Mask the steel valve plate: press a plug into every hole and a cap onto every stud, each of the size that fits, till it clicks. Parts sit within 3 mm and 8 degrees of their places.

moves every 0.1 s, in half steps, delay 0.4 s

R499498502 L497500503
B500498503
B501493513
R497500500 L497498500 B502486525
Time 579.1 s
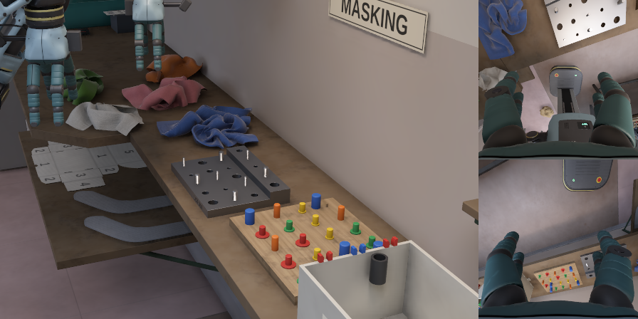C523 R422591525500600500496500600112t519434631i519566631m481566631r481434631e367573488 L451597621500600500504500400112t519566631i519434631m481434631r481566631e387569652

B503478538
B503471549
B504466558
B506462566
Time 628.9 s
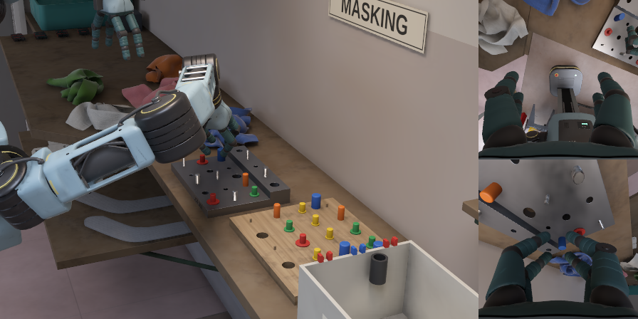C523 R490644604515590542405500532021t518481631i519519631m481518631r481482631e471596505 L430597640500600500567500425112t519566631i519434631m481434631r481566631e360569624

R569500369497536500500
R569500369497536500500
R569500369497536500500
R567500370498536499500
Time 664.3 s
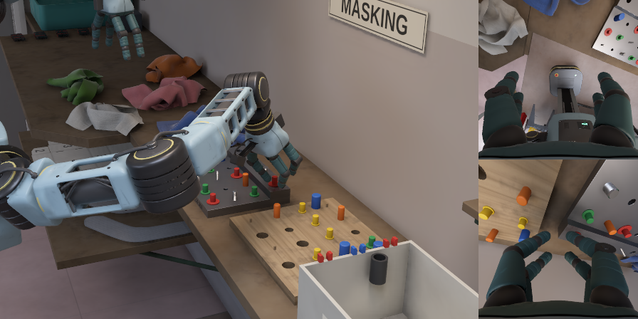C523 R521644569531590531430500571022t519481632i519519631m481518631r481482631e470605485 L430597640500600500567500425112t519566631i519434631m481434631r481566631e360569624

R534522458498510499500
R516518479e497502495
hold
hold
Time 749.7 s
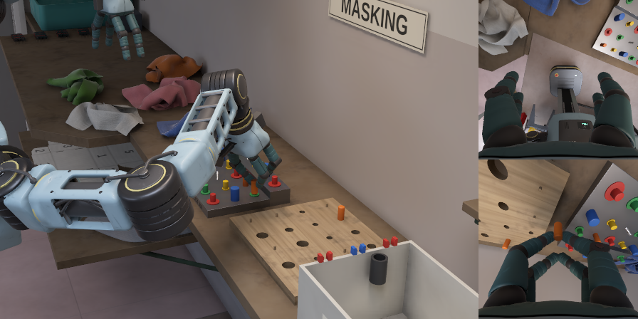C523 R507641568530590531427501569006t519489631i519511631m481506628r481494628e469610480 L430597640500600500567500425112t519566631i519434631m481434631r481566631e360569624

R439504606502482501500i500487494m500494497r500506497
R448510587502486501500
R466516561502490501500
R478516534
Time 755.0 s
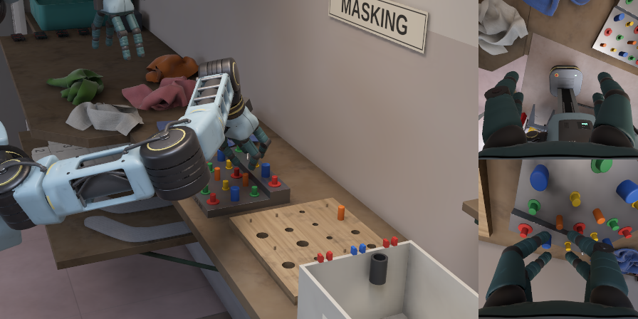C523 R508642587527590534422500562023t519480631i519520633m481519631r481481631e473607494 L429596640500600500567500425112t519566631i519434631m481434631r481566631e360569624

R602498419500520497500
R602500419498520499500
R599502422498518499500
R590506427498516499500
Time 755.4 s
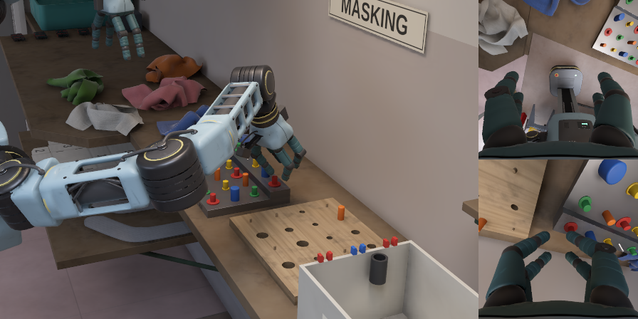C523 R523643575529590532427499569023t519480631i519519631m481519631r481481631e473608490 L430597640500600500567500425112t519566631i519434631m481434631r481566631e360569624

R572510441500514497500
R548516460500510497500
R527518478
hold
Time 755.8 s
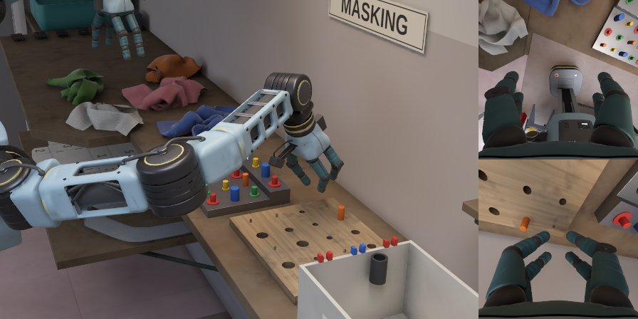C523 R543643560533590528436499577023t519480631i519519631m481519631r481481631e473609490 L430597640500600500567500425112t519566631i519434631m481434631r481566631e360569624

hold
R498500499
hold
hold
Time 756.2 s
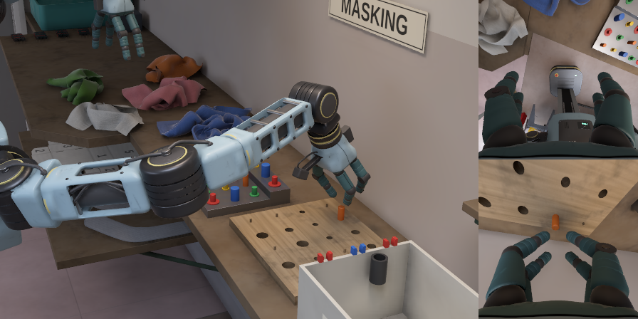C523 R551646553535590526440500580023t519480631i519519631m481519631r481481631e474611491 L430597640500600500567500425112t519566631i519434631m481434631r481566631e360569624

R497514500t500506500i500495500m500495500r500504500
R496528502
R497532500t500506500r500504500
R497524500t500504500i500495500m500495500r500504500
Ri500496500r500504500
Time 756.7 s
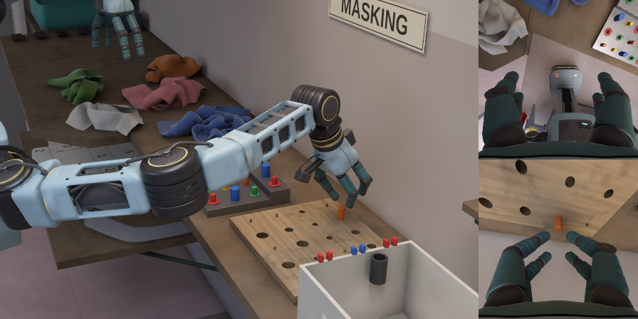C523 R552646553535590526440500580023t519480631i519519631m481519631r481481631e474611491 L430597640500600500567500425112t519566631i519434631m481434631r481566631e360569624

Rt500508497i500489496m500489496r500511496
Rt500516492i500477488m500478489r500522489
R497500500t500519489i500473484m500475485r500525485
Rt500515492i500478488m500485491r500515491
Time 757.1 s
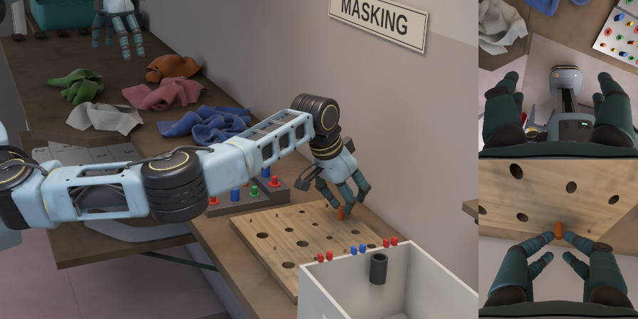C523 R552651553535590526440500580012t519487631i519515631m481514631r481485631e474612490 L430597640500600500567500425112t519566631i519434631m481434631r481566631e360569624

Rt500512494i500480489m500488493r500512493
R496486502i500479489
R496466502t500513494i500477488m500486492r500514492
R486444517500498500500t500514493i500476487m500484491r500516491
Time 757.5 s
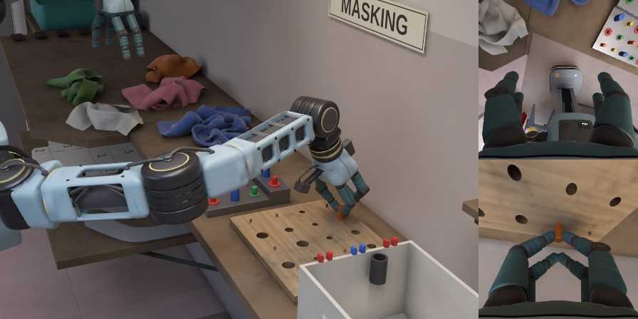C523 R552652553535590526440500580006t519490630i519512631m481505628r481494628e474613490 L430597640500600500567500425112t519566631i519434631m481434631r481566631e360569624

R470430540500494500500t500515493i500475486m500484490e499468526
R451432569500490500500
R433450593500486500500
R424470609500484500500
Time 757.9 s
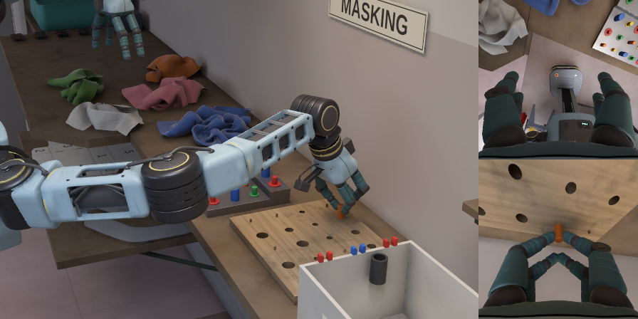C523 R552649553535590526440500580006t519490630i519512630m481505628r481494628e474611491 L430597640500600500567500425112t519566631i519434631m481434631r481566631e360569624

R417486616500482500500
R416496618500482500500
R415498619500482500500
R415498619502482501500
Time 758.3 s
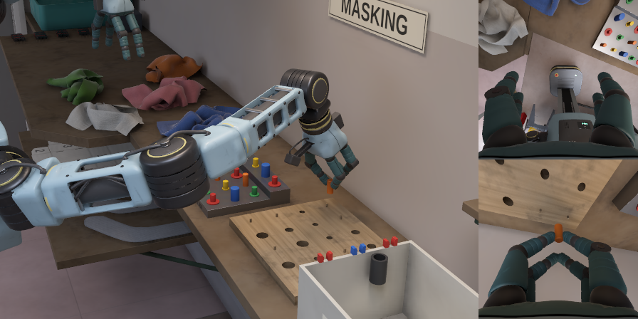C523 R544639565534590528436500577006t519490630i519512630m481505628r481494628e474607496 L429597640500600500567500425112t519566631i519434631m481434631r481566631e360569624

R415498619502482501500
R415500619502480501500e494484577
R415500619500480500500
R417500616500482500500
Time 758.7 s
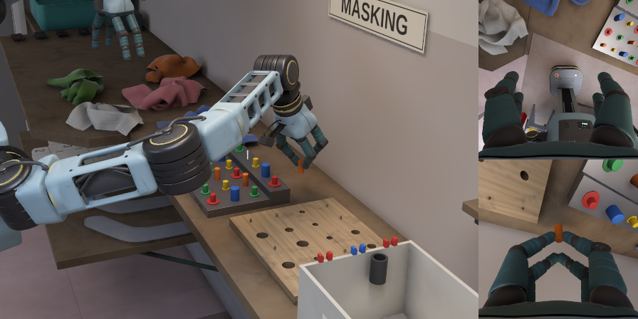C523 R532638582531590530429501571006t519490630i519512630m481505628r481494628e474605502 L430597640500600500567500425112t519566631i519434631m481434631r481566631e360569624

R423502608501484498500
R437506588503486500500
R455512561503490500500
R471512536
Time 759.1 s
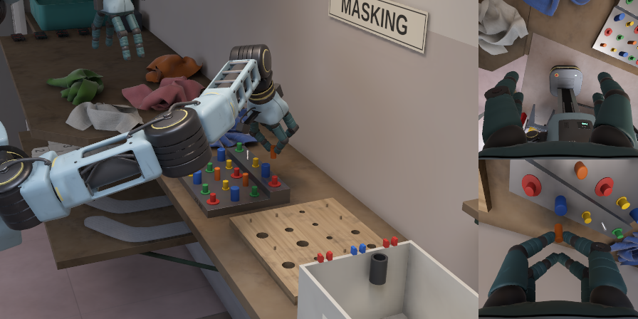C523 R518638602527590534422500563006t519490630i519512630m481505628r481494628e473603514 L430597640500600500567500425112t519566631i519434631m481434631r481566631e360569624

hold
R493502505500498500500
hold
hold
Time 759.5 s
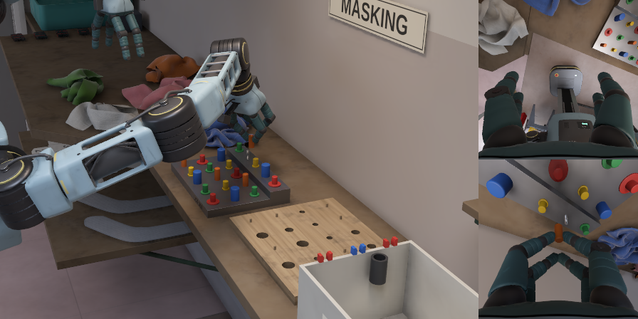C523 R507640618525590536417500556006t519490630i519512630m481505628r481494628e471602526 L429597641500600500567500425112t519566631i519434631m481434631r481566631e360569624

Rt500514494m500484491
R497500500
R498504499
R500508500
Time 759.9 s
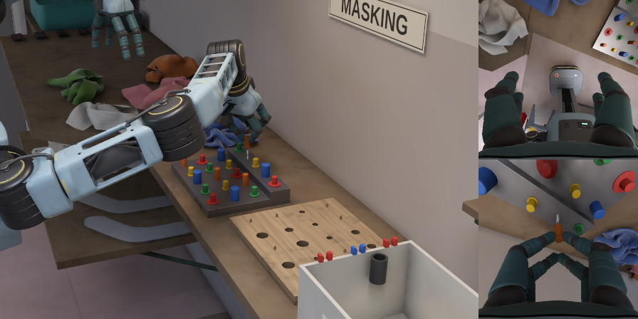C523 R506641620524590537417500555006t519490630i519512630m481505628r481494628e471603527 L429597640500600500567500425112t519566631i519434631m481434631r481566631e360569624

R500510500
R498512499t500514494i500477487m500485492r500515492
R498516499
R497520497
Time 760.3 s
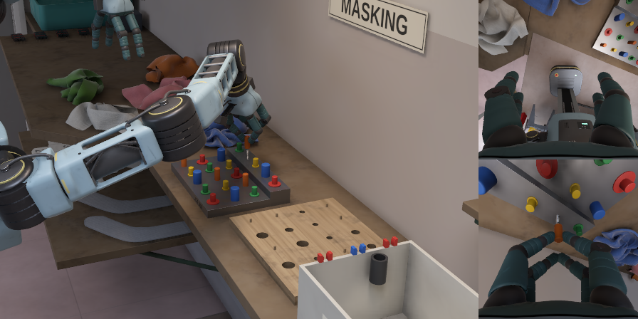C523 R506641620524590537417500555006t519490630i519512630m481505628r481494628e471603527 L429597641500600500567500425112t519566631i519434631m481434631r481566631e360569624

R500524497
R500524497
Rt500513494i500478488m500486492r500514492
hold
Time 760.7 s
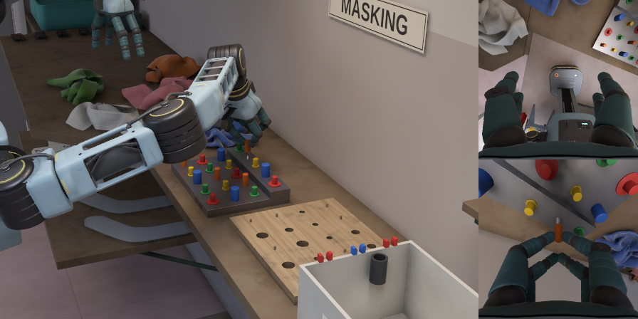C523 R506643620524590537417500555006t519490630i519512630m481505628r481494628e471603527 L429597641500600500567500425112t519566631i519434631m481434631r481566631e360569624

hold
hold
R498500499t500510496i500483492m500489495r500511495
R498502499t500503499i500494498m500496499r500504499
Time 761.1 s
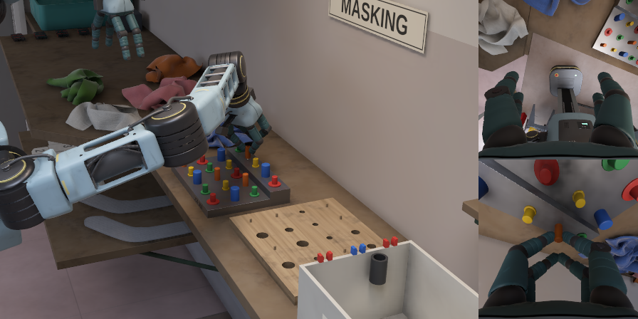C523 R506647620524590537417500555006t519490630i519512630m481505628r481494628e472605526 L429597641500600500567500425112t519566631i519434631m481434631r481566631e360569624

R498500499t500499500i500501500m500501500r500499500
R498494499t500497500i500503500m500503500r500497500
R498480499t500495500i500505500m500505500r500495500
R501466496t500493500i500506500m500508501r500493501
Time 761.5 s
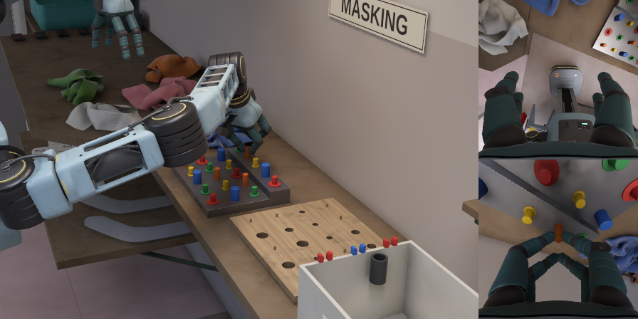C523 R506647620524590537417500555007t519489630i519512630m481505628r481494628e472605526 L429597641500600500567500425112t519566631i519434631m481434631r481566631e360569624

R512466489m500509502r500492502
R521478481i500502500m500508502r500493502
R522498484r500495502
R512516492m500503501
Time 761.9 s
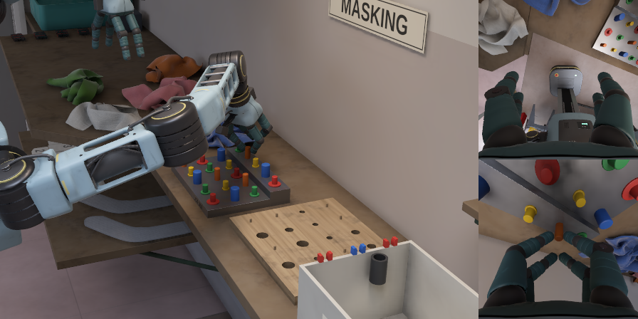C523 R507645619524590537417500555017t519484630i519517630m481510629r481489629e471604526 L430597641500600500567500425112t519566631i519434631m481434631r481566631e360569624

R504528501t500500501m500502501r500498501
R502536501i500500501
R503536503
Ri500502503r500499500
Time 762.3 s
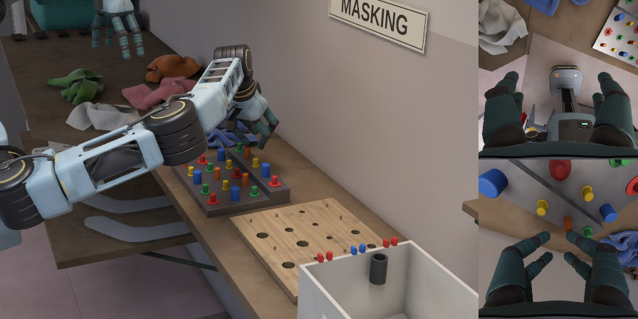C523 R510643617524590537416500555022t519481631i519519630m481517630r481483631e472604525 L429597640500600500567500425112t519566631i519434631m481434631r481566631e360569624

Ri500504504
R508532499i500505505
Ri500506506
Ri500507506
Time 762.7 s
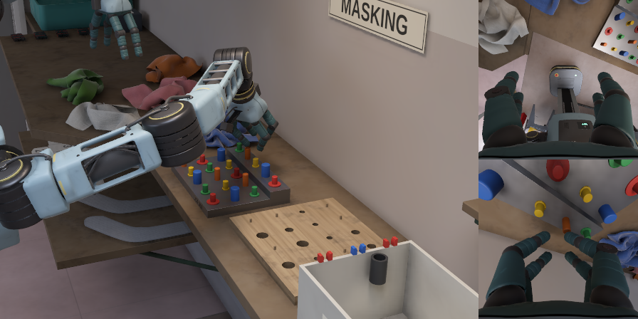C523 R509644618523590538416499555019t519481631i519516628m481519631r481482631e472605526 L428596640500600500567500426112t519566631i519434631m481434631r481566631e360569624

R508522499t500489500i500521506m500512500r500488500
R508502499i500524505
R507472498i500526505r500490500
R503434500i500526504
R494394492500502497500i500511501
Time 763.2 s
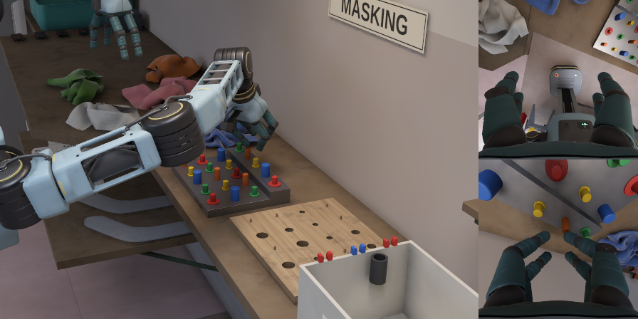C523 R509644618523590538417498555019t519481631i519515628m481519631r481481631e472605526 L428596640500600500567500425112t519566631i519434631m481434631r481566631e360569624

R483372474498504499500i500496498
R475380449496506502500i500491498
R469404423493508505500i500492498
R460436399492510506500e503466423
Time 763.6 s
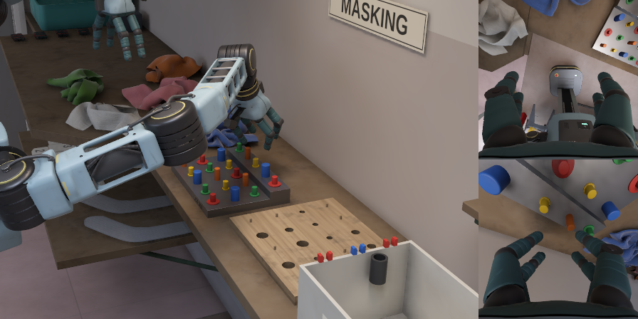C523 R511641618523590536417499555051t519470632i519537634m481530631r481470631e471604527 L430597641499600500567500425112t519566631i519434631m481434631r481566631e360569624

R453464383491512508500e506478402
R450486372489514509500
R450498369488514511500
R448502370488514511500
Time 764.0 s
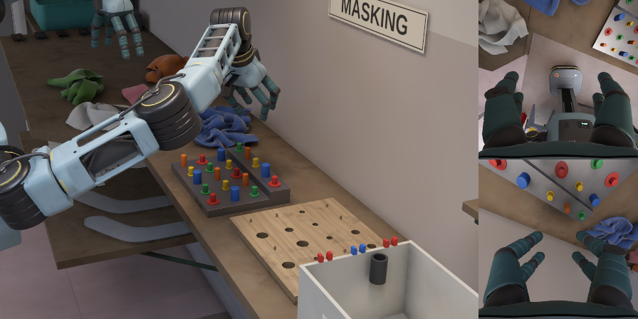C523 R507620609523591534419500558047t519470632i519532632m481531631r481469631e469595521 L429597641500600500567500425112t519566631i519434631m481434631r481566631e360569624

R448502370487514512500
R448502370487514512500
R447502369487514512500
R449504373488514511500
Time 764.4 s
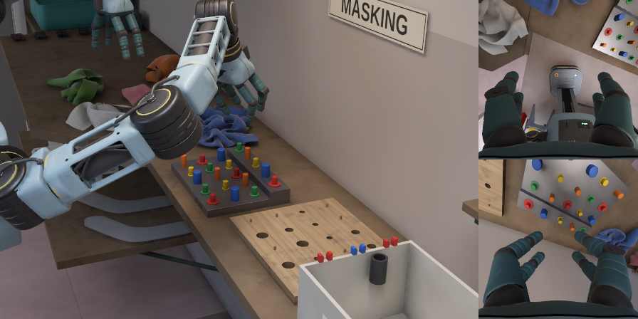C523 R499617589522594527423499564045t519470632i519531631m481531631r481469631e470594502 L429597640500600500567500425112t519566631i519434631m481434631r481566631e360569624

R453504383488514511500
R460502402489510509500
R469502426491508508500
R478502452
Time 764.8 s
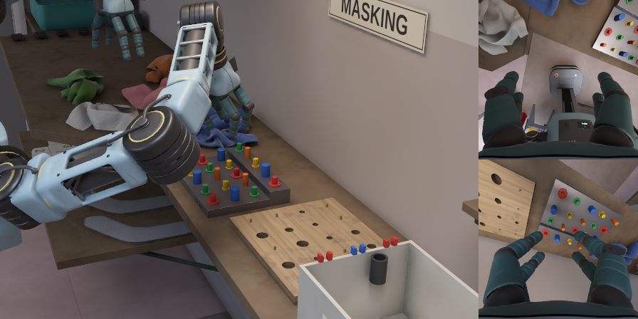C523 R492617570519596521428499569045t519470632i519531631m481531631r481469631e469597490 L429597640500600500567500425112t519566631i519434631m481434631r481566631e360569624

hold
hold
hold
hold
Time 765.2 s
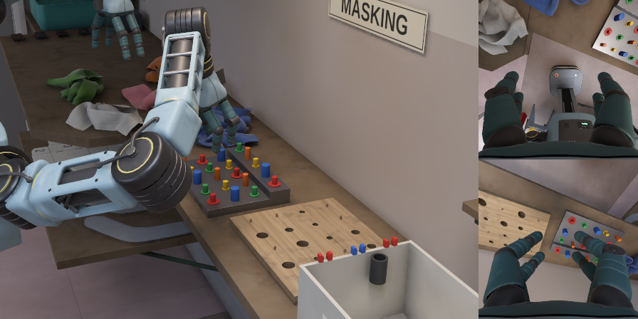C523 R485618552516598515433500574045t519470632i519531631m481531631r481469631e466603478 L430597640500600500567500425112t519566631i519434631m481434631r481566631e360569624

hold
hold
hold
hold
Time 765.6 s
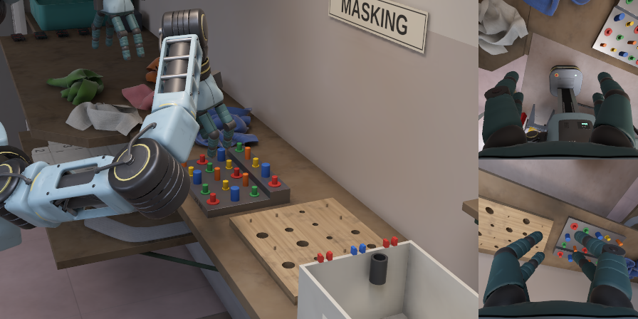C523 R484618549515598514433500574045t519470632i519531631m481531631r481469631e466603477 L430597640500600500567500425112t519566631i519434631m481434631r481566631e360569624

hold
hold
hold
hold
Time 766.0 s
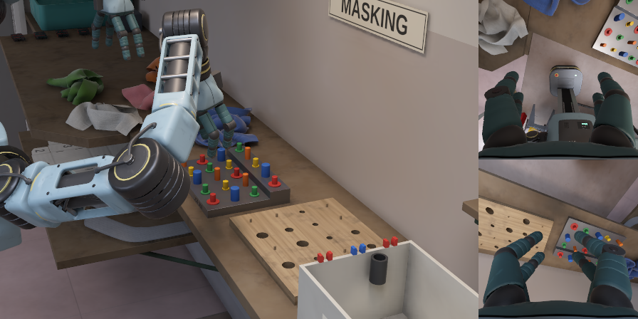C523 R484618549515598513433500574045t519470632i519531631m481531631r481469631e466603477 L430597640500600500567500425112t519566631i519434631m481434631r481566631e360569624

hold
hold
hold
hold
